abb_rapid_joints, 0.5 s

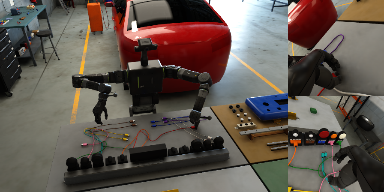R joints 124 75 -109 122 -113 86 -92, 440 -367 218, 9 10 -99, 77 -64 0, 44, tips 15 17 124, 24 76 125, 6 77 125, -10 40 66, -21 39 59. L joints 101 41 -126 83 -71 98 14, 412 337 15, 0 4 -100, 92 -39 -1, 20, tips 15 -30 124, 24 -65 125, 6 -64 125, -10 -40 66, -21 -39 60. Torso joints 302. Base. Camera 1668 -244 1191, -83 11 -55, 16 99 -3
T_ROB_R: MoveAbsJ [124.5,74.8,-109.2,121.8,-113.3,86.5,-92.3], vmax, fine, tool0;
T_ROB_R: g_MoveTo 44.3;
T_ROB_R: Set_thumb [15.3,17.1,124.4];
T_ROB_R: Set_index [24.0,76.3,125.1];
T_ROB_R: Set_middle [6.1,76.6,125.0];
T_ROB_R: Set_ring [-9.8,40.2,65.6];
T_ROB_R: Set_little [-21.3,38.7,59.2];
T_ROB_L: MoveAbsJ [100.9,40.7,-125.9,83.4,-71.0,98.2,14.1], vmax, fine, tool0;
T_ROB_L: g_MoveTo 20.1;
T_ROB_L: Set_thumb [15.1,-29.6,124.0];
T_ROB_L: Set_index [23.5,-64.9,125.3];
T_ROB_L: Set_middle [6.1,-64.4,125.2];
T_ROB_L: Set_ring [-9.8,-40.1,66.0];
T_ROB_L: Set_little [-21.4,-39.0,59.8];
Set_torso [301.8];
Set_base [0.0,0.0,0.0];

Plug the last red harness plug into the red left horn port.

T_ROB_R: Set_thumb [15.2,16.7,124.6];
T_ROB_R: Set_index [24.0,76.2,125.1];
T_ROB_R: Set_middle [6.2,77.1,125.1];
T_ROB_R: Set_ring [-9.8,40.2,65.8];
T_ROB_R: Set_little [-20.7,39.6,58.6];
T_ROB_L: MoveAbsJ [100.7,40.7,-126.0,83.5,-71.1,98.0,14.2], vmax, fine, tool0;
T_ROB_L: g_MoveTo 8.2;
T_ROB_L: Set_thumb [15.0,-34.9,124.2];
T_ROB_L: Set_index [23.6,-56.5,125.4];
T_ROB_L: Set_middle [6.1,-56.0,125.2];
T_ROB_L: Set_ring [-9.8,-40.1,66.2];
T_ROB_L: Set_little [-21.1,-39.0,60.0];
